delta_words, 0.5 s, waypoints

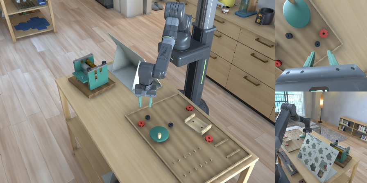R 43 970 1094, 0 100 -1, -100 0 6, 43. Base. Camera 1073, 0 63 78, 100 0 0

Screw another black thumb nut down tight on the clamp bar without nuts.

R right 15 down 24 near 14 ccw 2 B500500500
